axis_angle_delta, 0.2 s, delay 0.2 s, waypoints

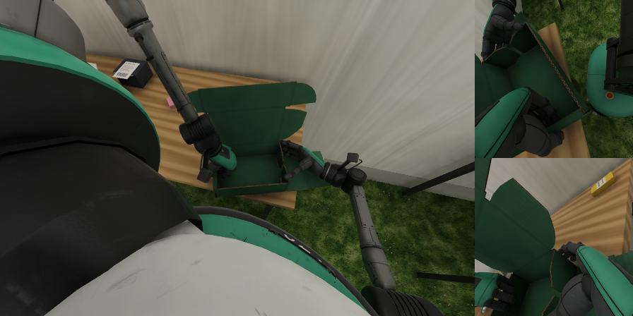R 380 99 837, -65 75 -11, 76 63 -14, 96, tips 26 -27 114, 21 120 115, 4 121 116, -13 122 112, -28 116 93. L 221 242 832, -28 32 -91, -61 67 42, 10, tips 14 -32 124, 20 -56 123, 4 -59 124, -12 -59 121, -28 -59 109. Base. Head 35 59. Camera 74 38 1368, 39 30 -87, 57 -82 -3

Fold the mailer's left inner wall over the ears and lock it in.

right position: 1.2 -1.3 0.3; rotation: 0.91 -0.36 0.21 1.0; thumb: -1.1 0.0 0.0; index: 0.0 0.1 0.0; middle: 0.0 -0.1 0.0; ring: 0.0 0.0 0.0; little: -0.1 0.2 -0.2
left position: -0.1 0.3 -0.6; rotation: 0.73 0.67 0.16 0.7; gripper: 0.0; thumb: 0.3 -2.0 -0.7; index: 0.0 0.4 -0.1; middle: 0.0 0.4 -0.1; ring: 0.0 0.0 0.0; little: 0.0 -0.1 0.0
base: 0.0 0.0 0.0
head: -0.1 -0.1
